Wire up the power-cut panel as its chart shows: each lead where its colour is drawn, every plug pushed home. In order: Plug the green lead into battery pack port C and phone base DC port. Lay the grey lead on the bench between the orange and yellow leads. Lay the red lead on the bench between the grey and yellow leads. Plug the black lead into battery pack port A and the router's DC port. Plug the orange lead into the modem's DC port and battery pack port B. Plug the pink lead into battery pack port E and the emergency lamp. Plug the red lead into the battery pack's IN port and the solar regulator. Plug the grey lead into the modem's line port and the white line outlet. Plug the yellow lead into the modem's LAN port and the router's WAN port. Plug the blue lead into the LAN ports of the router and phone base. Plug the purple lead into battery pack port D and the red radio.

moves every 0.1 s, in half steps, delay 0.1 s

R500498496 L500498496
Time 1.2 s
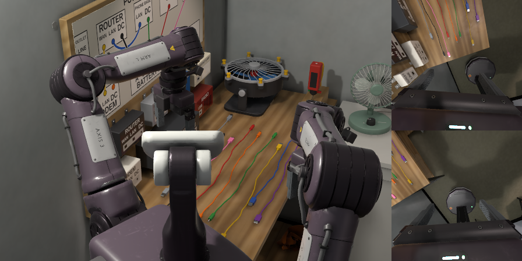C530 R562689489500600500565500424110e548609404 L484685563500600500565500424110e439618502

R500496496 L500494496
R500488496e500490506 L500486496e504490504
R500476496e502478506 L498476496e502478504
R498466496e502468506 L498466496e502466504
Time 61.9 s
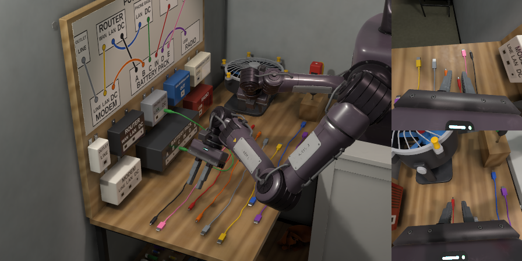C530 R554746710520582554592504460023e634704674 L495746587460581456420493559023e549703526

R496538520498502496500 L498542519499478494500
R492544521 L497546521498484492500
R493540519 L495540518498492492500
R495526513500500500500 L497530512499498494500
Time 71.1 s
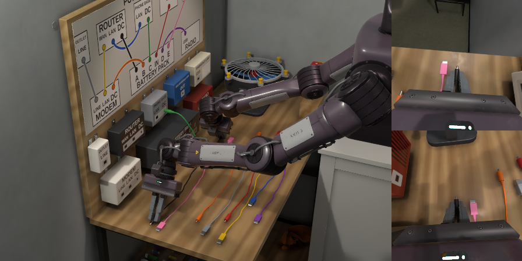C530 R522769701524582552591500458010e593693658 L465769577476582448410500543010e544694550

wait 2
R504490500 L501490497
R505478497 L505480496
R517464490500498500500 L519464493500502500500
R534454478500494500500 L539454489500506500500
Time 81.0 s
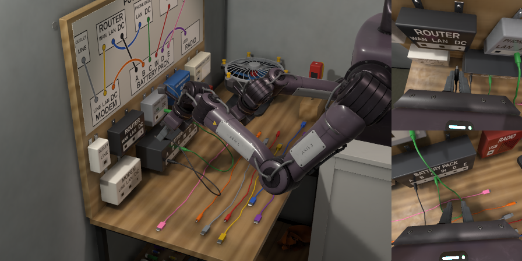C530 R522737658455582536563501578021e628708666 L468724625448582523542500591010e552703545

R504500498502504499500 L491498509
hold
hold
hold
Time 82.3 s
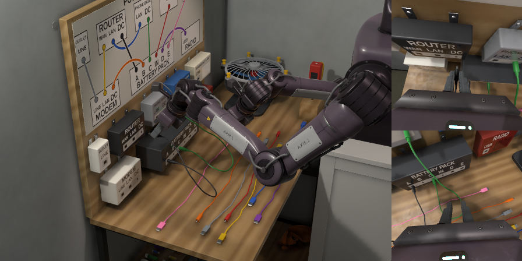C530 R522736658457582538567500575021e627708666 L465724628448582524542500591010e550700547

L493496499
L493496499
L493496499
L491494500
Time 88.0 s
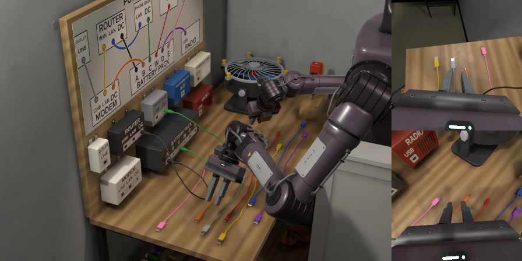C530 R552750694481582554595500532021e650704674 L509754576464581454420499560021e554704514

R527530529500512500500 L471526509501476497500
R529532533500514500500 L461512516500480500500
R523526527500512500500 L467504513500486500500
R517518517502508499500 L477502508500492500500
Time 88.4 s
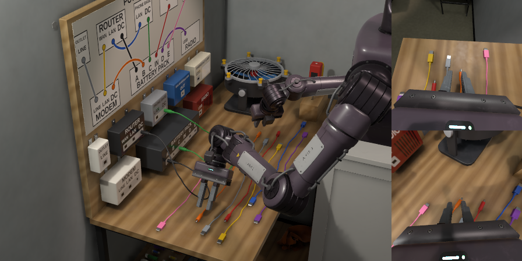C530 R557757701487582555597500523021e653702676 L502759579474582448411500545021e554706524

R511506506
R504500500501502502500 L499498498
L501498497503500501500
R501498497500500500500
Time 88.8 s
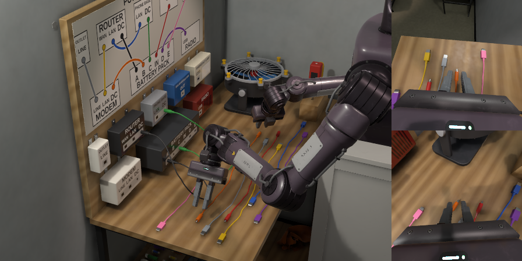C530 R559759703488582556598500520021e654701677 L500759580475582448410500543021e553705528

L501498497500500500500
hold
hold
R501498497500506500500
R499498498500512500500
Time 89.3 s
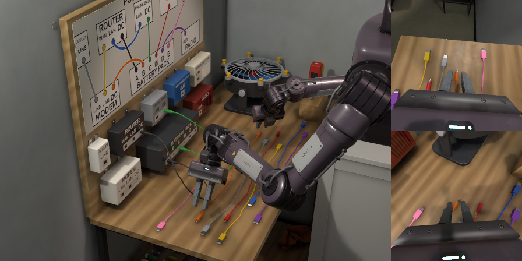C530 R559759703488582556598500520021e654701677 L500759580475582448410500543021e553705528

R497498499500522500500
R497498499500530500500
R497498499500534500500
R497496499502536499500
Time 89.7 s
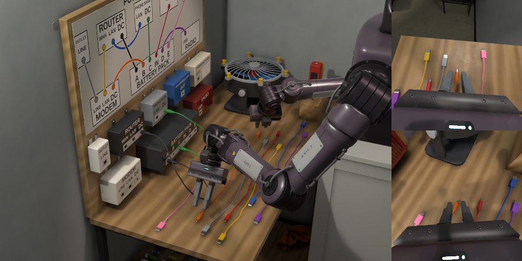C530 R558759703497582557600500505021e649704674 L500759580475582448410500543021e553705528

R499496498502538499500
R499498498500538500500
R497498499500536500500
R497498499500532500500
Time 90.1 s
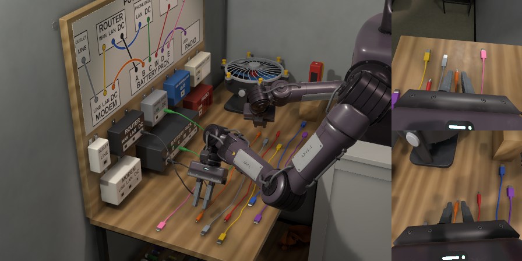C530 R558759703512582556598500480021e640706672 L500759580475582448410500543021e553705528

R498498496500524500500
R501498497500516500500
hold
hold
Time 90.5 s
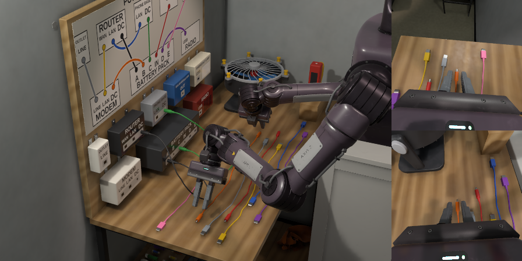C530 R557759703524582552591500459021e634707670 L500759580475582448410500543021e553705528

R501498497
hold
R501502497 L499504498
R502520499 L497522499
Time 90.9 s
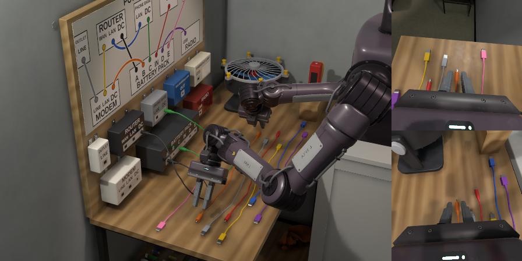C530 R557759703524582552591500458021e634707670 L500759580475582448410500543021e553705527

R502536499503500501500 L498538501
R502536499 L502538499
R502528499 L502530499
R502520499 L502520499
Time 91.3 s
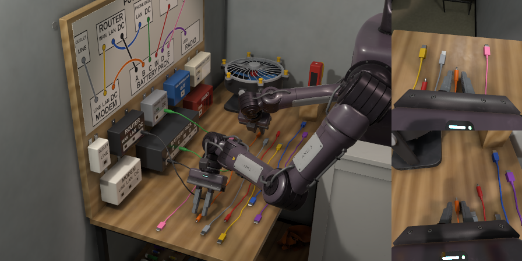C530 R557766703524582553591500458021e633707670 L499767580475582448410500543021e554706530

R501512497 L501514497
R501504497
L502502499
hold
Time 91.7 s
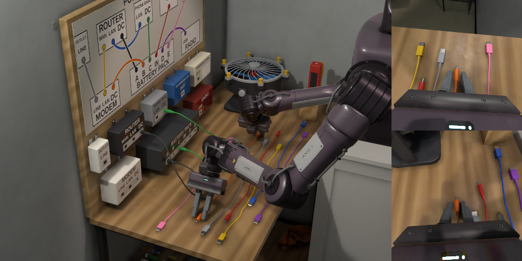C530 R557769703524582553591500458021e633707670 L499769580475582448410500543021e555707531

R501500497500500500479 L502502499500500500479
hold
hold
hold
R500500500
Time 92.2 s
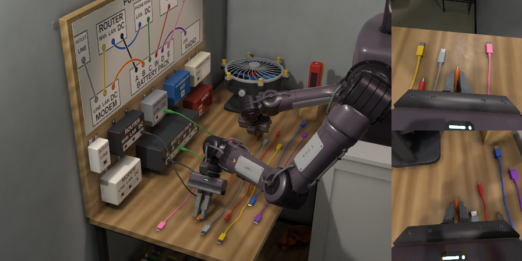C530 R557769703524582553591500458011e633707670 L500769580475581448410500543011e555707531

hold
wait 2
R500490500 L501492497
R502480499 L502480499
R507462492500496500500 L508464498502506499500
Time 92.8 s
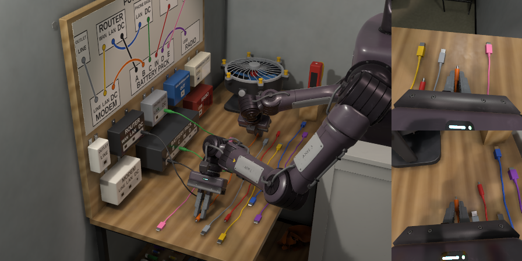C530 R557768703524582552591500458010e633707670 L500769580475582448410500543010e555707531

R512450483500490500500 L518450501500514500500
R520444476500484500500e530504497 L530446499500522500500
R523444469500480500500 L538444500500530500500
R523446465500476500500 L543446502500534500500
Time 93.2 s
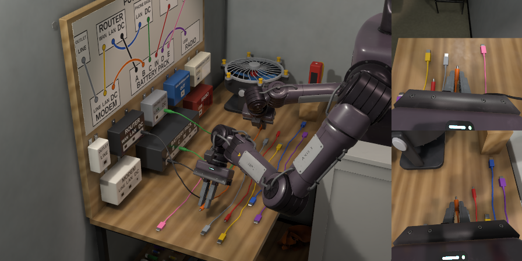C530 R560757700519582554594501467010e639707670 L504758580469582452416500554010e554706524

R522448461502474499500 L542448505500534500500
R510456460502474499500 L531456505500534500500
R495464456499472498500 L518466505500534500500
R473476451499468498500 L497478503500532500500
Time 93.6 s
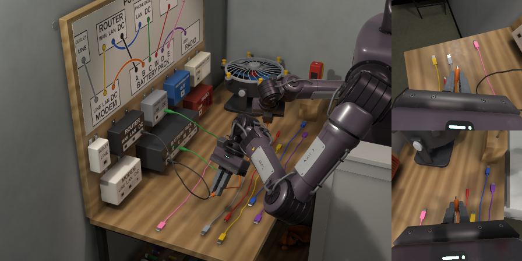C530 R563748692509582557599501484010e648707670 L511748582458582461431499573010e553704515

R454488444500466500500 L481486502500532500500
R443492443500464500500 L471492505500532500500
R440494442500464500500 L469494505500530500500
R440494442498464501500 L471494505500530500500
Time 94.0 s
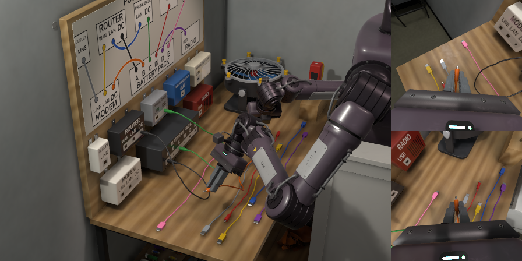C530 R552744679493582557599500513010e644707670 L507745583449582474454500589010e554703509

R442494441498464501500 L471494505501532502500
R442494441498464501500 L471494505501532502500
R441494439501464502500 L471494505500532500500
R441494439501464502500 L473496504500532500500
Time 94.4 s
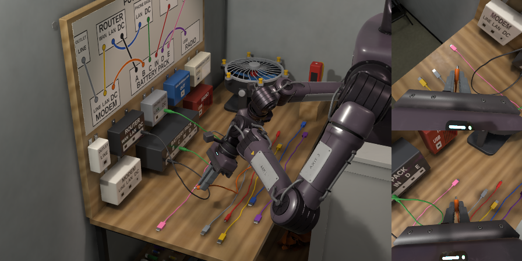C530 R539743666478582553592500539010e635707669 L501744584444582487477500597010e556703505

R441494439498464501500 L472496506500532500500
R441494439498464501500 L472494506500530500500
R442494441500464500500 L472494506501530502500
R442496446500466500500 L471496509501530502500
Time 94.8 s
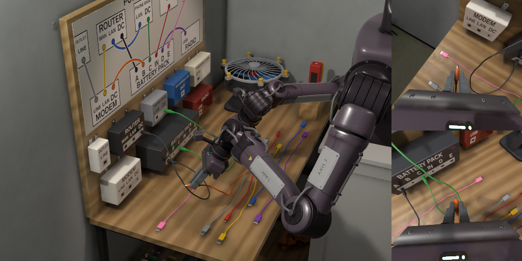C530 R525742653464582545578500563010e626706668 L494743586443582500500500600010e563706504

R442502452498468501500 L469502514500528500500
R443512467498472501500e453482500 L462510527500524500500
R444520484498476501500 L451520538500520500500
R442526498498480501500 L444526546501518502500
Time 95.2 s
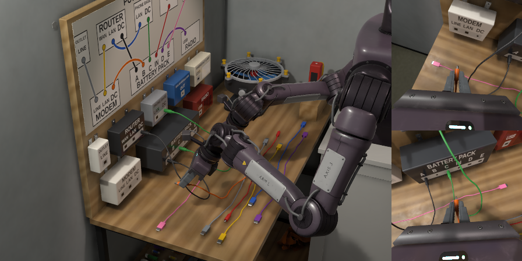C530 R512744644455582536561500579010e616704666 L485744590444582512521500598010e568710509

R442532503500484500500 L442530551501516502500e459492550
R444532504500486500500 L442530551500516500500e454488552
R444530504499484503500 L442530551500516500500
R447530505499484503500 L446530549503514501500
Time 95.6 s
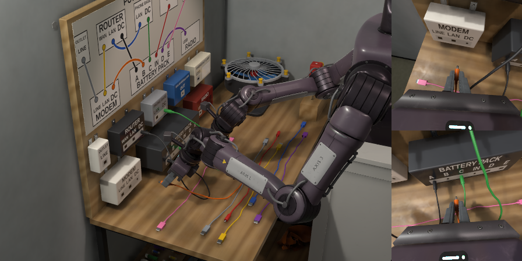C530 R499751644451582529551500586010e606698667 L472752601446582518533500595010e561709520

R452526505500486500500 L450526545503514501500
R466520503500490500500 L462518533500510500500
R478510501 L476510520500506500500
R492504502501498502500 L491502509
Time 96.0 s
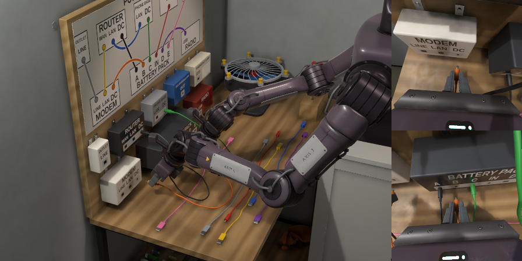C530 R489757645448582525543500590010e599694665 L462758610448582524541500591010e553705530

L501498502
hold
L502498499
hold
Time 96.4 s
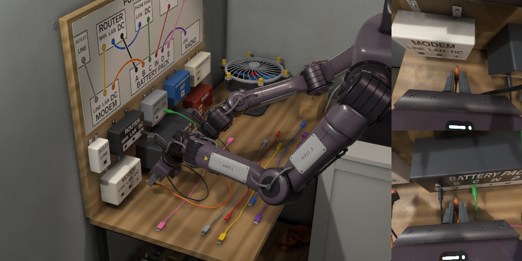C530 R488757645448581525542500591010e598694664 L461758611448582524542499591010e552705532

hold
hold
L503496501
hold
hold
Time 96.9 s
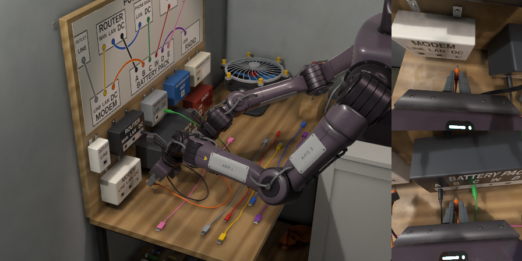C530 R488757645448582525542500591010e598694664 L461758611448582524542499591010e552705532

hold
R500498500 L500498500
R497498503497500499500 L496496502
R495498504 L492494502
R496498506499500498500 L492496502
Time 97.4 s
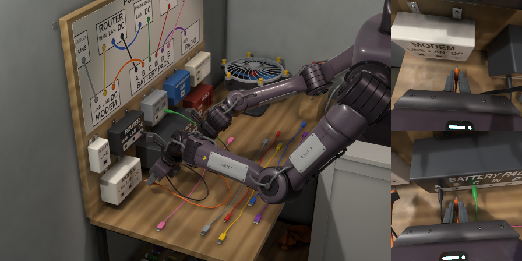C530 R487757646448582524543501591010e598694664 L460758611448582524542499591010e551704533

R494496507499500498500 L492496502498500501500
R494496507498500496500 L492496502
R495496504 L492496502
R494496505 L495496503
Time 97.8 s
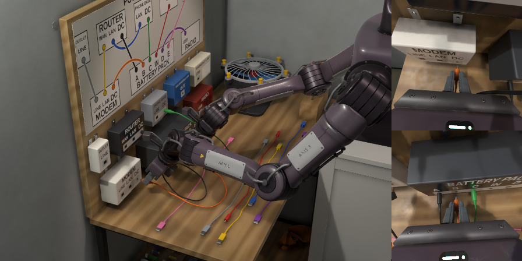C530 R485757647450583523542500591010e596693663 L458757611448582524542500591010e550703534

R494496507 L495496503
R494496505 L493496503
R494498505 L493498503
R494498505 L493496503
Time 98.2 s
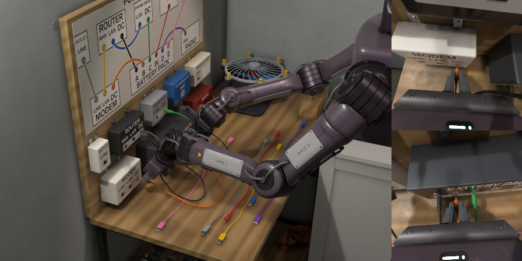C530 R483757648450583523542500591010e594692662 L455757612448582524542500591010e549702536

R493498503e484486494 L492496506
R489498505 L490496507501500502500
R487498506501500502500 L486496509502500504500
R485498507500500504500 L485496509
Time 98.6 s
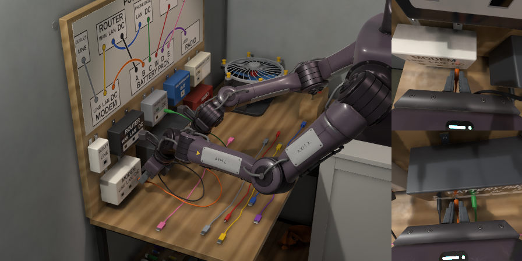C530 R482757649450584523542500591010e592690661 L454757612448582523542501591010e547700537

R484498508 L483496510503500503500
R482498508 L481496511
R482498508 L485496509
R487498506502500504500
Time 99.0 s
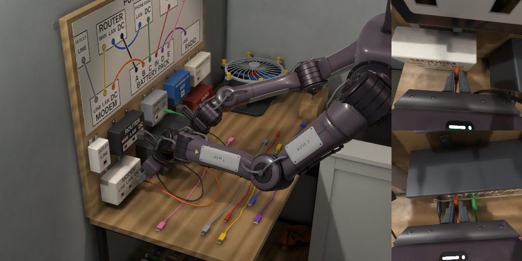C530 R481757650450583523542500591010e591689660 L453757613448582523541500591010e546699539

hold
hold
R496498502 L495496504
R502498499499500503511 L503496501502500504511
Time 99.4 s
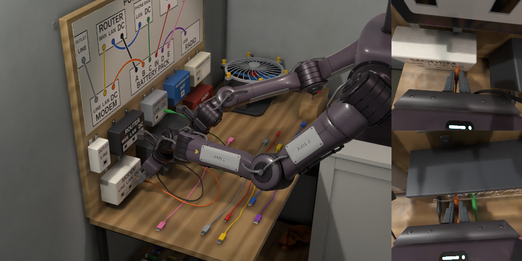C530 R481757650450583524542500591010e591689660 L453757613448582523541501591010e546699540

R504496498 L504496500502500504500
R504496498501500502500
L503496501
hold
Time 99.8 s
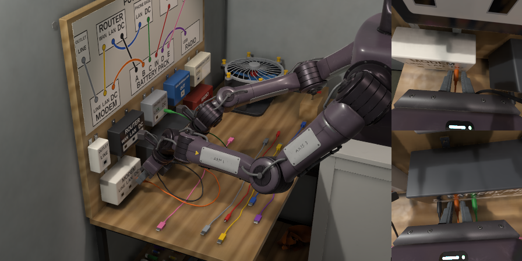C530 R481757650449583524542500591021e592690661 L453757613447581524541500591021e547700538

hold
R506498499 L505496497
R510494498 L509492496
R515486495 L515484493
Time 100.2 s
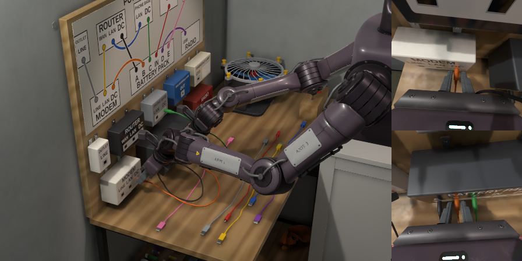C530 R481757649449583524542500591021e593690662 L454757613447581524541500591021e547701537

R528472489 L529472487
R539462484 L544464480
R547460478 L559460475
R554460475 L571460467
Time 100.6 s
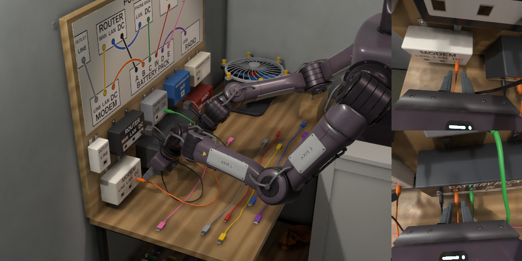C530 R486752647449583524542500591021e597693665 L459752611447581524541500591021e551704532

R558462473 L580462463
R559464475e529520502 L585464460
R556468483500506500500e528520498 L579468461500496500500
R551474492500510500506e526522490 L564474462500490500506
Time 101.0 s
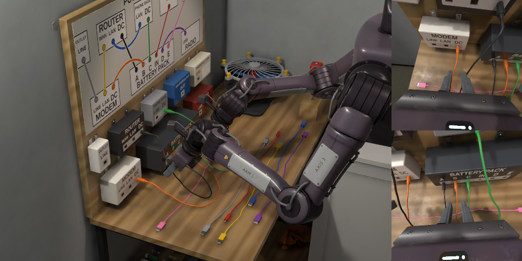C530 R500742641448582524543500590021e605698667 L478742602446581524541500591021e562710521

R545484508500518500500e523520487 L541484465499480498500
R538492524500528500500 L521494468499472498500
R532498536499534498500 L509498472500468500500
R532498540499536498500 L503498472500466500500
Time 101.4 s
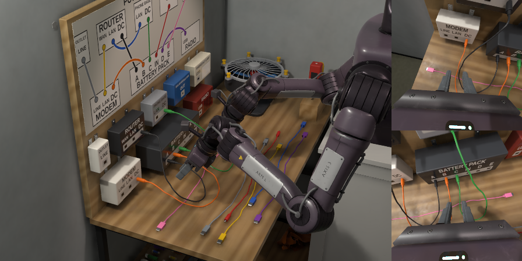C530 R509739644453582532557501582027e611702665 L486739594444581515526500597027e567711513

R534498539502536499500 L500498471500464500500
R534498539503536501500 L502498471499464498500
R534498539501536502500 L503498472499464498500
R535500541500536500500 L503498472500464500500
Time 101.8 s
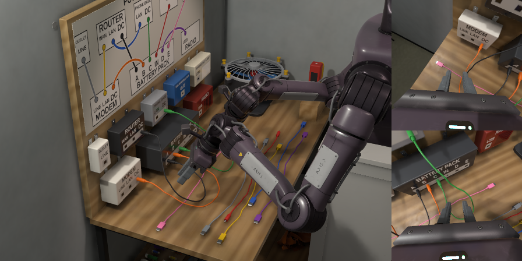C530 R516739653464582544577500564027e615705663 L486739588442582499499500600027e562708510

R534500539502536499500 L503498472500464500500
R533498538502536499500 L502500471500464500500
R534498539500536500500 L503500472500466500500
R534498539500536500500 L503498472499466498500
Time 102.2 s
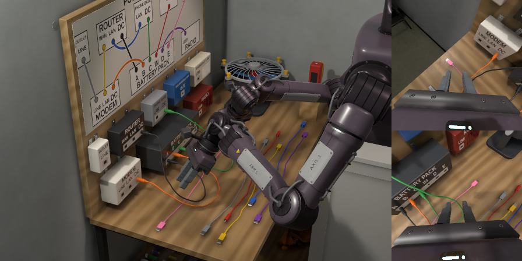C530 R523739662477582552592500540027e618707663 L486739582444582484471500596027e557705510

R533500538500536500500 L503500472499464498500
R529506539500536500500 L500504476500464500500
R522514543502536499500 L493514479500464500500
R515524546503536501500 L483524483500464500500
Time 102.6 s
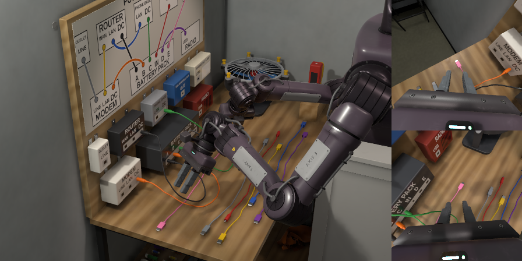C530 R529740671492582556599500513027e619707662 L485740576451582470447500585027e553703512

R508536549501534502500 L474534488498466501500
R502542552500534500500 L471542489500466500500
R501542550500536500500 L471544489500464500500
R500542548500536500500 L469542490500464500500
